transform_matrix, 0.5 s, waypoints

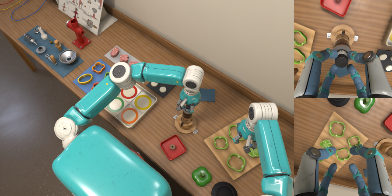R 451 -307 244, 0 0 -100, 49 87 0, 40, tips 0 -27 124, 27 0 123, 0 26 124, -27 0 124. L 465 -43 195, -1 0 -100, -75 66 1, 28, tips 0 20 123, 22 0 123, 0 -22 124, -20 0 123. Base. Camera -22 -284 1166, 36 37 -86, 64 -77 -6
right matrix: -0.874 0.486 -0.003 0.451 0.486 0.874 -0.002 -0.307 0.002 -0.003 -1.000 0.244; gripper: 0.040; thumb: 0.000 -0.027 0.124; index: 0.027 0.000 0.123; middle: 0.000 0.026 0.124; ring: -0.027 0.000 0.124
left matrix: -0.662 -0.749 -0.010 0.465 -0.749 0.662 -0.001 -0.043 0.007 0.007 -1.000 0.195; gripper: 0.028; thumb: 0.000 0.020 0.123; index: 0.022 0.000 0.123; middle: 0.000 -0.022 0.124; ring: -0.020 0.000 0.123
base: 0.000 0.000 0.000

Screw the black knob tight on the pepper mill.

right matrix: -0.874 0.486 -0.003 0.451 0.486 0.874 -0.002 -0.307 0.001 -0.003 -1.000 0.244; thumb: 0.000 -0.026 0.124; index: 0.026 0.000 0.123; middle: 0.000 0.027 0.124
left matrix: -0.091 -0.996 -0.004 0.465 -0.996 0.091 0.000 -0.043 0.000 0.004 -1.000 0.195; gripper: 0.035; thumb: 0.000 0.024 0.123; index: 0.024 0.000 0.123; middle: 0.000 -0.024 0.124; ring: -0.023 0.000 0.123
